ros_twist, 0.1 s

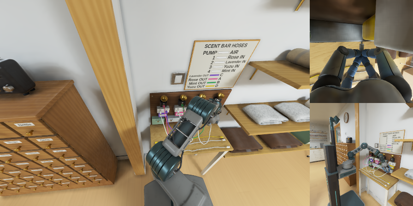R 535 -374 105, 25 -36 -90, -70 -71 9, 5, tips 0 -14 156, 15 0 156, 0 9 157, -8 0 156. Base. Camera 24 154 810, 75 -8 -66, -11 -99 0

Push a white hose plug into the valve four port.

twist: {linear: {x: 0.006, y: 0.000, z: 0.003}, angular: {x: 0.00, y: -0.04, z: -0.01}}
gripper: {position: 0.000}
thumb: {thumb_x: 0.000, thumb_y: 0.000, thumb_z: 0.000}
index: {index_x: 0.000, index_y: 0.000, index_z: 0.000}
middle: {middle_x: 0.000, middle_y: 0.000, middle_z: 0.000}
ring: {ring_x: 0.000, ring_y: 0.000, ring_z: 0.000}
cmd_vel: {linear: {x: 0.000, y: 0.000}, angular: {z: 0.00}}
